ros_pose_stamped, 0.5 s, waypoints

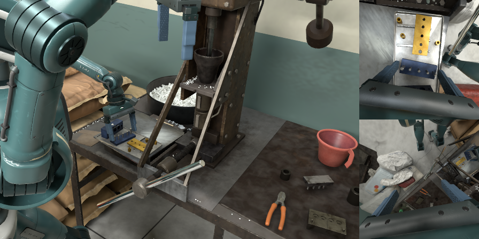R 358 -213 596, 0 0 -100, 0 100 0, 110. L 387 295 81, 10 -24 -97, -92 -39 0, 99. Base. Camera 87 -818 800, 38 78 -49, 91 -41 6
right_pose: {position: {x: 0.3580, y: -0.2130, z: 0.5963}, orientation: {x: 0.000, y: 1.000, z: 0.000, w: 0.000}}
right_gripper: {position: 0.1100}
left_pose: {position: {x: 0.3868, y: 0.2945, z: 0.0808}, orientation: {x: 0.825, y: -0.549, z: 0.109, w: 0.074}}
left_gripper: {position: 0.0994}
base: {forward: 0.0000, left: 0.0000, turn_left: 0.000}

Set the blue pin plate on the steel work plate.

left_pose: {position: {x: 0.3868, y: 0.2945, z: 0.0838}, orientation: {x: 0.828, y: -0.546, z: 0.110, w: 0.073}}
left_gripper: {position: 0.0740}
